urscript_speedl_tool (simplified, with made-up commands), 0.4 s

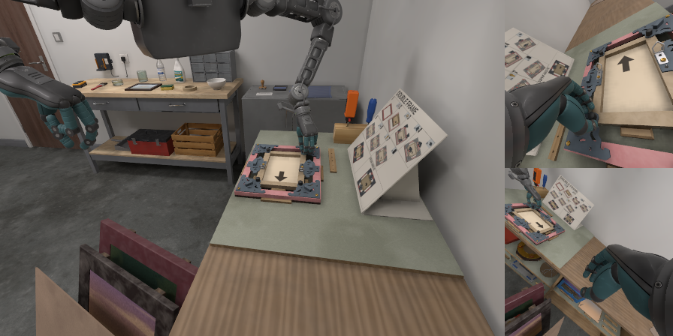R -335 195 446, 0 100 0, 100 0 -3, 20, tips 15 29 124, 24 65 125, 6 64 125, -10 40 66. L 187 498 953, 0 100 1, -31 0 95, 22, tips 15 -28 124, 24 -65 125, 6 -65 125, -10 -41 62. Base. Camera 1392, -2 52 86, 100 5 0

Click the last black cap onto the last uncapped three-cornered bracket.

right: speedl(in_tool([0.000, 0.000, 0.000, 0.00, 0.00, 0.00]), a=5)
right: rq_move(202)
right: set_thumb([0.000, 0.000, 0.000])
right: set_index([0.000, 0.000, 0.000])
right: set_middle([0.000, 0.000, 0.000])
right: set_ring([0.000, 0.000, 0.000])
left: speedl(in_tool([0.000, -0.001, -0.010, 0.00, 0.00, 0.00]), a=5)
left: rq_move(199)
left: set_thumb([0.000, 0.000, 0.000])
left: set_index([0.000, 0.000, 0.000])
left: set_middle([0.000, 0.000, 0.000])
left: set_ring([0.000, 0.001, 0.004])
set_base([0.000, 0.000, 0.000])
